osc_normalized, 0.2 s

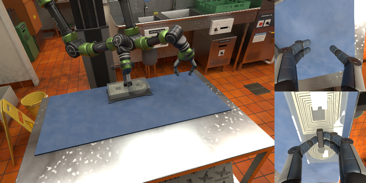R 445 153 72, -1 0 -100, -100 0 1, 11, tips 0 -13 145, 12 15 146, -12 15 146. L 482 482 100, 0 0 -100, 43 91 0, 50, tips 0 34 145, 12 -33 146, -12 -33 147. Base. Camera 1278 37 626, -79 16 -59, 24 97 -6

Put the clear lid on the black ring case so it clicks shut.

[-0.002, -0.002, -0.038, 0.000, 0.000, 0.000, 1.00, 0.000, 0.000, 0.000, 0.000, 0.000, 0.000, 0.000, 0.000, 0.000, -0.003, -0.001, 0.002, 0.000, 0.000, 0.000, 0.21, 0.000, 0.000, 0.000, 0.000, 0.000, 0.000, 0.000, 0.000, 0.000, 0.000, 0.000, 0.000]
